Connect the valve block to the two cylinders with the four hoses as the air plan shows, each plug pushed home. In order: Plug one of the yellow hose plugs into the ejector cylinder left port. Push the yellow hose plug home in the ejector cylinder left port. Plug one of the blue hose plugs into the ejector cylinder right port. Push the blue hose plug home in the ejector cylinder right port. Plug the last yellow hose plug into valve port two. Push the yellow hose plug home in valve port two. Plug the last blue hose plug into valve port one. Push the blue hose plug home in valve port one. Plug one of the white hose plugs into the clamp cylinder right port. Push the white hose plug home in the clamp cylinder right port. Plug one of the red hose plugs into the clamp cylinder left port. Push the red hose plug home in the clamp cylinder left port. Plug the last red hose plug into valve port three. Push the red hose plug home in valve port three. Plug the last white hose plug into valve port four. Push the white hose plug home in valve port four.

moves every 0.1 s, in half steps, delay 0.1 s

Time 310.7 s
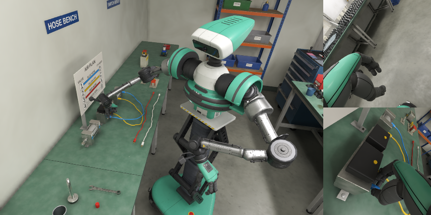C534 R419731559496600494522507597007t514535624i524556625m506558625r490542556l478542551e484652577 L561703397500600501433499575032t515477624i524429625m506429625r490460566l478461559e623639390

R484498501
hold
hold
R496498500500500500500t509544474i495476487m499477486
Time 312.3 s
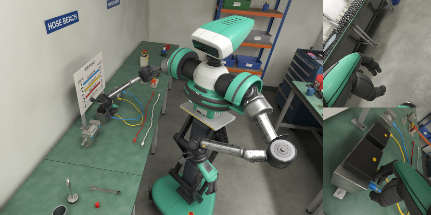C534 R421732559499600493519507598021t515529624i524565625m506565625r490541562l479539556e484651579 L561703397500600501433499575032t515477624i524429625m506429625r490460566l478461559e623639390

Rt500505500i500496500m500496500r500501503
R499500497t500505500i500496500m500496500
Rt500505500i500496500m500496500
Rt500499500i500496500m500496500
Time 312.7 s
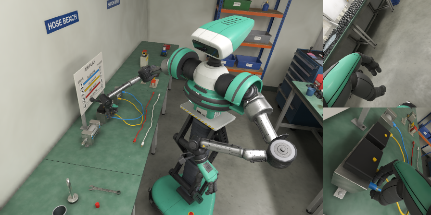C534 R421732558499600493519507598014t515532625i524561625m506561625r490540566l478539560e484651579 L561703397500600501433499575032t515477624i524429625m506429625r490460566l478461559e623639390

Ri500501500m500496500
Ri500501500m500496500
R496498498498498499500m500495500
R496498495m500495500
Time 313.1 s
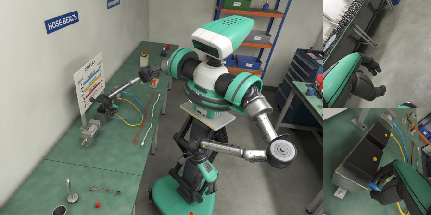C534 R421732558499600493520507598012t515531625i524561625m506557625r490540566l478539560e484651578 L561703397500600501433499575032t515477624i524429625m506429625r490460566l478461559e623639390

R491498495m500495500
R490498497m500494500
R487498498500500500500m500493499
R482498500t500502500i500499500m500494498
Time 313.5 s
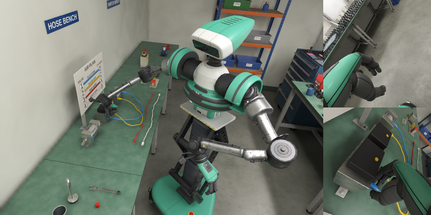C534 R421732558500600492519507598012t515531625i524561626m506554627r490540566l478539560e484652577 L561703397500600501433499575032t515477624i524429625m506429625r490460566l478461559e623639390

R479498498t503525491i498488496m499486491r500500499l501500498
R476496499t507545476i496477490m498475483r500500497l501500497
R473496500t511555459i495470484m498467475
R469496500r500500497l501500497
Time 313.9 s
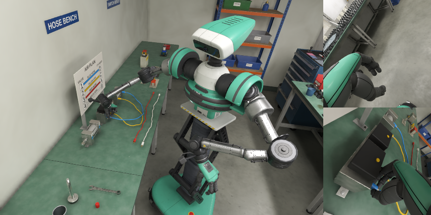C534 R420732558501600493519507598006t514535624i523559625m504554627r490540565l479539558e483652576 L562703397499600501433499575032t515477624i524429625m506429625r490460566l478461559e623639390

R466496501t511551461r500500497
R463494501i495468483m498467475l501500498
R466496501t511550461m497466475r500500497l500500498
R462496500
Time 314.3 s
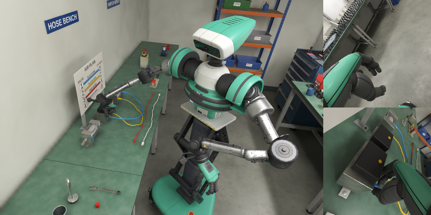C534 R418731558502600493519507598003t514539622i523560626m505554627r490540561l480539555e482653574 L562703397499600501433499575032t515477624i524429625m506429625r490460566l478461559e623639390

R494504499499500502500i494467482r500500497l500500498
R496502500
hold
Rt510551461r499501499l500501499
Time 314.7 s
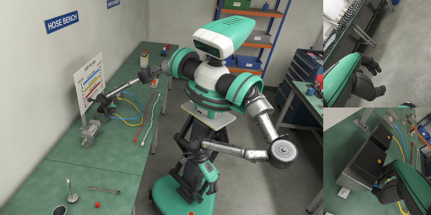C534 R419732558502600493520507598003t515539622i524560626m506553627r491540558l479539553e482653574 L562703397499600501433499574032t515477624i524429625m506429625r490460566l478461559e623639390

hold
hold
R497500496500498504500r500501499l500501499
R505500494
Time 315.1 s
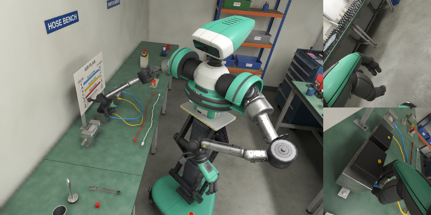C534 R419731558502600493520507598003t515539622i524560626m506553627r490541557l479540552e482652575 L562703397499600501433499575032t515477624i524429625m506429625r490460566l478461559e623639390

R507500495
Rr500501499l500501499
hold
hold
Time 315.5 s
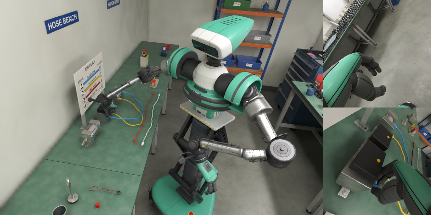C534 R419731558500600493519507598003t516539623i524560626m506552627r490542556l478541551e483652577 L561703397500600501433499575032t515477624i524429625m506429625r490460566l478461559e623639390

R503498499500500500500
hold
R503498499
hold
Rt508549464i493468484m496470478r500501500l500500501
Rt504533482i496481492m498485488r500500503l500500502
Rt500502498i499500498m500507497r500498508l501498507
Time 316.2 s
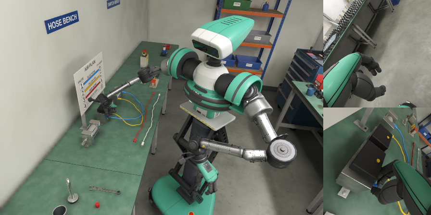C534 R419731558500600493519507598003t516538623i525560626m506552627r490542556l478542551e483652577 L561703397500600501433499575032t515477624i524429625m506429625r490460566l478461559e623639390

Rt498485502i500509499m500518499r500498506l501498504
Rt498483502i500510499m500517499l501498506
Rt498483502i499509500m499514499r500500502
Rt500494500i499503500m500504499
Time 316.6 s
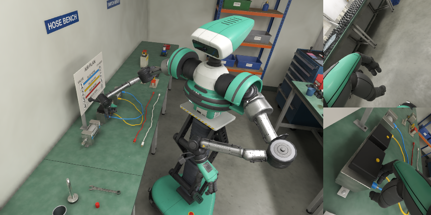C534 R420731558500600493519507598029t515525624i525570625m507570625r490540563l479539558e483652577 L561703397500600501433499575032t515477624i524429625m506429625r490460566l478461559e623639390

Rt500499500m500499500r500500502
R500496500t500502500r500500502
R502484501
R509470500t500501500
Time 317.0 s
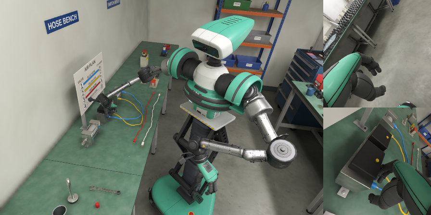C534 R420731557500600493519507598033t515522624i524571625m507571625r490540565l479539559e483652577 L561703397500600501433499575032t515477624i524429625m506429625r490460566l478461559e623639390

R521458498
R538454492498498499500
R557456480500488500500
R569466470502478501500
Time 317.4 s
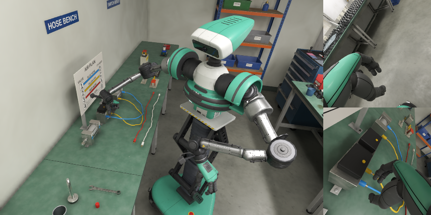C534 R425722556499600492517508598033t515523624i524571625m507570625r490540566l479539559e484647583 L561703397500600501433499575032t515477624i524429625m506429625r490460566l478461559e623639390

R570480464502470501500
R564492463500464500500
R558498462500462500500
R551500461501462503500
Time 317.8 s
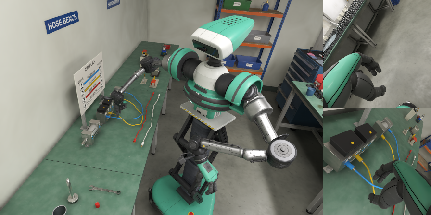C534 R440718549499600493494507600033t515523624i524571625m507570625r490540566l479539559e487639591 L561703397500600501433499575032t515477624i524429625m506429625r490460566l478461559e623639390

R549502462501462503500
R546504463502462501500
R543506464502462501500
R542506463501462503500
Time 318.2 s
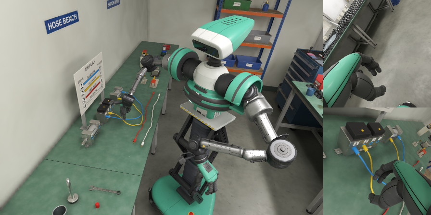C534 R450718541499600495466505594033t515523624i524571625m507570625r490540566l479539559e488638593 L561703397500600501433499575032t515477624i524429625m506429625r490460566l478461559e623639390

R542508463501462503500
R542508463501462503500
R540508462501462503500
R540510462501462503500
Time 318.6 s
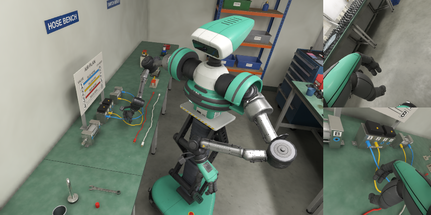C534 R459720533498600495441503581033t515523624i524571625m507570625r490540566l479539559e489640593 L561703397500600501433499575032t515477624i524429625m506429625r490460566l478461559e623639390

R538510461501462503500
R538512461501462503500
R538512461503462504500
R541514460503462504500e504524488
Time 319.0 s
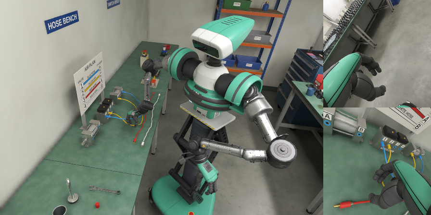C534 R467722525497600496420501561033t515523624i524571625m507570625r490540566l479539559e490644592 L561703397500600501433499575032t515477624i524429625m506429625r490460566l478461559e623639390

R541516456501462503500
R542520454501462503500
R542522454501462503500
R543526452502464501500
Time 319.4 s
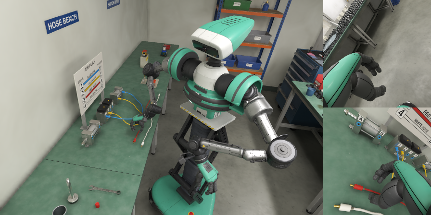C534 R476726515496600496407498536033t515523624i524571625m507570625r490540566l479539559e492650589 L561703397500600501433499575032t515477624i524429625m506429625r490460566l478461559e623639390

R541534451502470501500
R536540456499478502500
R525542468499488502500
R516534481
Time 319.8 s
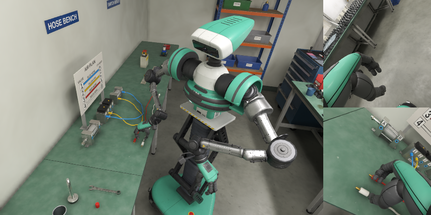C534 R484733505496600496401496516033t515523624i524571625m507570625r490540566l479539559e495659584 L561703397500600501433499575032t515477624i524429625m506429625r490460566l478461559e623639390

R506518492
hold
R499500502
hold
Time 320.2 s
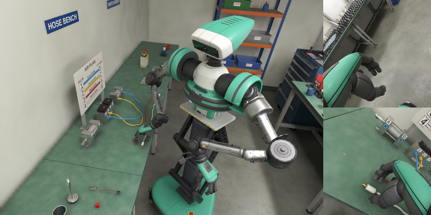C534 R485737504495600496401496516033t515523624i524571625m507570625r490540566l479539559e497663582 L561703397500600501433499575032t515477624i524429625m506429625r490460566l478461559e623639390

hold
R499506502t500501500m500499500
R496514503499502497500t500505500i500496500m500496500
R498520504e497500496
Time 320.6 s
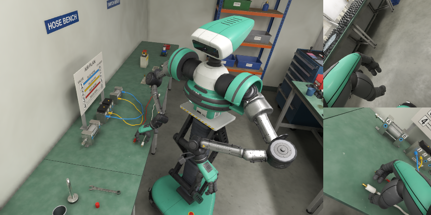C534 R485738504496600496401496516032t515523624i524571625m507570625r490540566l479539559e497663582 L561703397500600501433499575032t515477624i524429625m506429625r490460566l478461559e623639390

R499522502t500504500i500496500m500496500
R500520500t500504500i500496500m500496500
R500514500t500504500i500496500m500496500
R500506500t500504500i500496500m500496500
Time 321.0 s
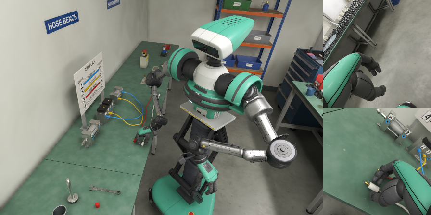C534 R485742504497600496401497517021t515529624i524565625m507564625r490540566l479539559e497664581 L561703397500600501433499575032t515477624i524429625m506429625r490460566l478461559e623639390

Rt500504500i500496500m500496500
Rt500505500i500496500m500496500
Rt500505500i500496500m500496500
R497504501t500506499i500496500m500495500
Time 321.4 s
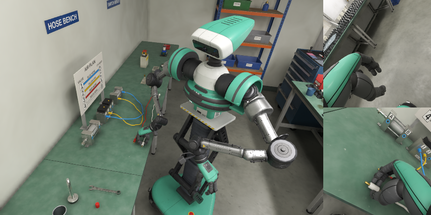C534 R485742504497600495401498517014t514531625i524560625m507560625r490540566l479539559e498664581 L561703397500600501433499575032t515477624i524429625m506429625r490460566l478461559e623639390

Rt501502499i500495500m500501500
Rt502515496i499495499m499495498
Rt505537483i497485493m499484491r500500498l500500498
Rt509554464i495475486m498475484r500500497
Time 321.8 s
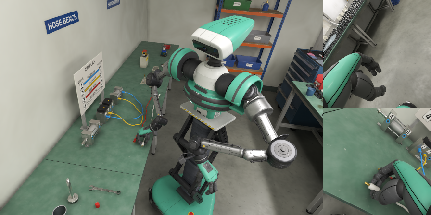C534 R485742504497600495401498517010t515533625i524558626m506558625r490540566l479539559e497664581 L561703397500600501433499575032t515477624i524429625m506429625r490460566l478461559e623639390

Rt510556458i494472483m497473481l501500497
Ri494472484m496472482r500500497
R499502502t511554459r500500497l501501497
R499498502
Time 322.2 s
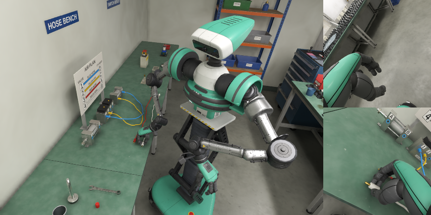C534 R485742504497600495401497517007t514535624i524557625m506558625r490540562l479539556e498664581 L561704397500600501433499575032t515477624i524429625m506429625r490460566l478461559e623639390

R496490503m498471481r500500497l500500498
R485478503500504500500l500500498
R473470504499512497500t511553460r500501497l500500498
R465466507499522497500
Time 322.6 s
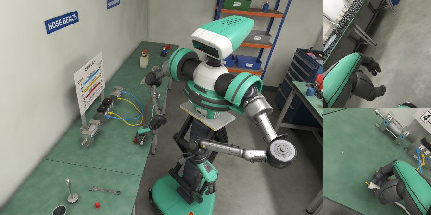C534 R483740505497600496402498519007t514536624i524557625m506558625r491540559l479540553e497663581 L561703397500600501433499575032t515477624i524429625m506429625r490460566l478461559e623639390

R461464507497532496500
R458468508498536495500i494471483r499501499l500501499
R458472508498536495500
R460478508498538495500
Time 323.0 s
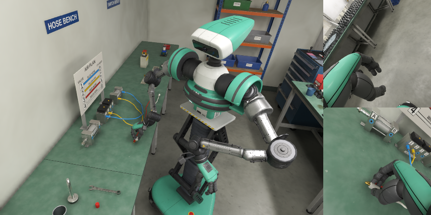C534 R475733506499600494409502541007t514536624i523557625m506558625r490542557l479540552e495662581 L561703397500600501433499575032t515477624i524429625m506429625r490460566l478461559e623639390

R460480508498538495500r500501499l500501499e489502486
R460482508498536495500
R457484509500536496500
R458488508497536496500
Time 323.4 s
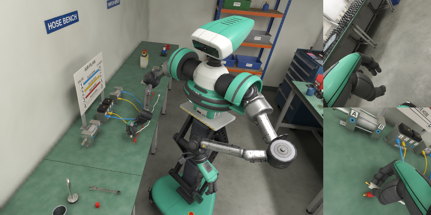C534 R466729508502600493424506564007t514536624i523558625m506558625r490542556l478542551e493662579 L561704397500600501433499575032t515477624i524429625m506429625r490460566l478461559e623639390

R458488508497536496500
R459490510498536495500
R456492511498538495500
R452494511499538497500
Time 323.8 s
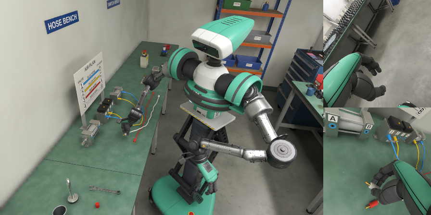C534 R457727510503600491444510582007t514536624i523558625m506558625r490542556l478542551e493664575 L561703397500600501433499575032t515477624i524429625m506429625r490460566l478461559e623639390

R450496510499536497500
R450498510498534495500
R451500513497530496500
R452504514498518499500
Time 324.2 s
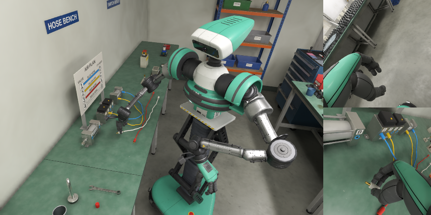C534 R446726512504599489468512594007t514536624i523558625m506558625r490542556l478542551e491666569 L561703397500600501433499575032t515477624i524429625m506429625r490460566l478461559e623639390

R458508512500506500500e486490488
R474506507
hold
hold
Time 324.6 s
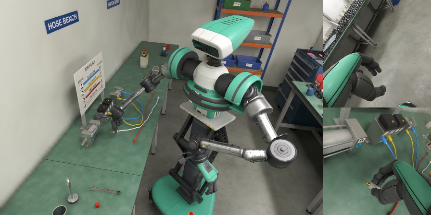C534 R439728514504599488473512596007t514536624i523558625m506558625r490542556l478542551e489665567 L561703397500600501433499575032t515477624i524429625m506429625r490460566l478461559e623639390

hold
hold
hold
R489504517497510501500
R478508534495522502500t510553461m498471480r500501500
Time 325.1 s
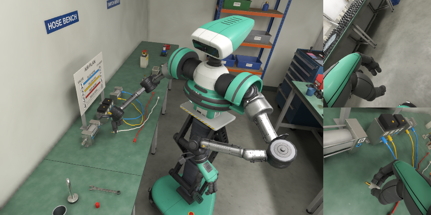C534 R439728514504599488473512595007t514536624i523558625m506558625r490542556l478542551e489665567 L561703397500600501433499575032t515477624i524429625m506429625r490460566l478461559e623639390

R468508540494532504500
R462508539491536504500
R458508534491538504500
R455506531493536505500
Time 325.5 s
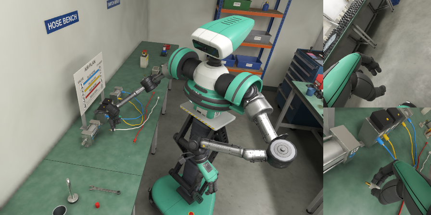C534 R432729522499599483493517598007t514536624i523557625m506558625r490543556l478542551e489665568 L561703397500600501433499575032t515477624i524429625m506429625r490460566l478461559e623639390

R450504524493528505500
R445504519495520504500
R457504514497512501500
R474502507
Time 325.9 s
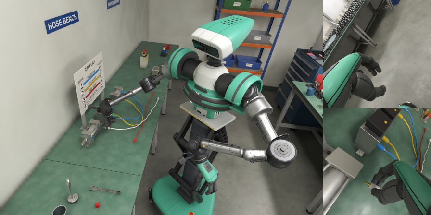C534 R421731527492597479514522597007t514536624i523557625m506558625r490543556l478542551e487664564 L561703397500600501433499575032t515477624i524429625m506429625r490460566l478461559e623639390

R489498503
R497498501
hold
hold
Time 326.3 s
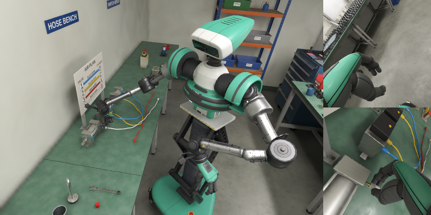C534 R418731528491597479516522596007t514536624i523557625m506558625r490543556l478542551e486664562 L561703397500600501433499575032t515477624i524429625m506429625r490460566l478461559e623639390

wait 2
R494498499502502501500
R488498501502504501500
R490498502500504500500
R493500501
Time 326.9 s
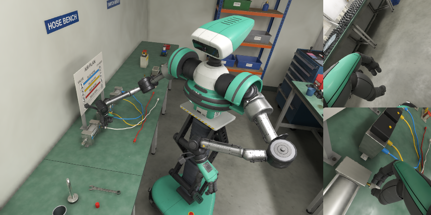C534 R417731528491598480517521596007t514536624i523557625m506558625r490543556l478542551e485664561 L561703397500600501433499575032t515477624i524429625m506429625r490460566l478461559e623639390

R493500501
R493500501
Rt511552462i495470482m497470479
hold
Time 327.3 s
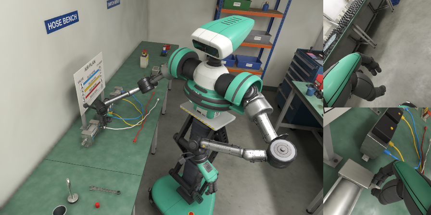C534 R415731528491597480518522596007t514536624i523558625m506558625r490543556l478542551e484663560 L561703397500600501433499575032t515477624i524429625m506429625r490460566l478461559e623639390

R498498499
hold
hold
R496498500
R491498500
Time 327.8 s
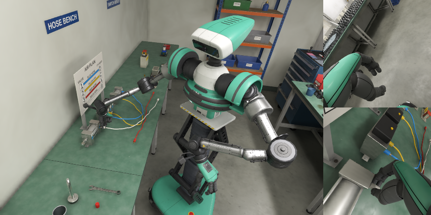C534 R415731528491597480518522596007t514536624i523557625m507558625r490543556l478542551e484663559 L561703397500600501433499575032t515477624i524429625m506429625r490460566l478461559e623639390

R488498501
R488498501
R487498500
R484498501
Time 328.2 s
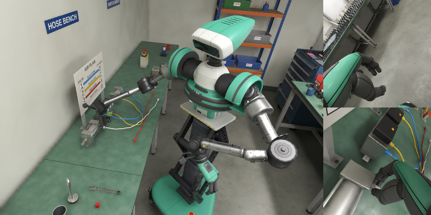C534 R414731528491598480518522596007t513536624i523557625m507558625r490543556l478542551e484663558 L562703397500600501433499575032t515477624i524429625m506429625r490460566l478461559e623639390

hold
hold
hold
R494498499t505531486i498484493m498483491
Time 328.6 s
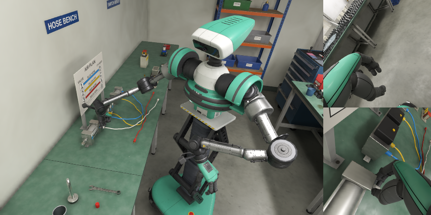C534 R414731529491598480518521596007t513536624i523557625m507558625r490543556l478542551e483663558 L562703397500600501433499575032t515477624i524429625m506429625r490460566l478461559e623639390

R497500501502500501500t500501500i500499500m500499500
R500500500t500499500i500501500m502501500
R503500499500500500500t501499499i499502500m504502500
R503500499498500499500t501499499i499502499m501502499
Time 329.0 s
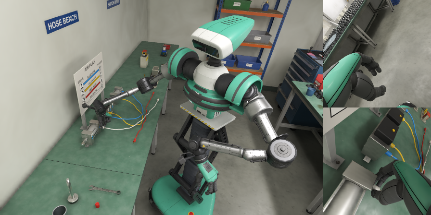C534 R413731529491598481518521596012t513533624i523559625m506560626r490543556l478542551e483663558 L561703397500600501433499575032t515477624i524429625m506429625r490460566l478461559e623639390

R504500500497500496500t500499500i500502500m500502500
R512502499499500493500t501494500i501506500m500505500r500498503l500499503
R517504498498500490500t501496500r500499503
R513504497t502498500i501502500m500502500r500498506l501498506
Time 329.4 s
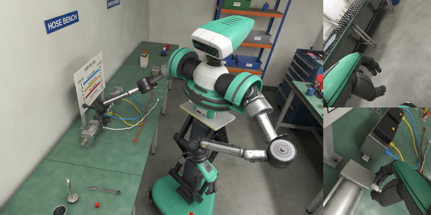C534 R415732528494598479518521596019t513530624i523564625m506564625r490542558l478541552e484663558 L561703397500600501433499575032t515477624i524429625m506429625r490460566l478461559e623639390

Rt501500501r500500504
Rm500499500r500499502l500500503
Rr500500502l500500502
Rt500503500i500498500m500498500r500499504l500500503
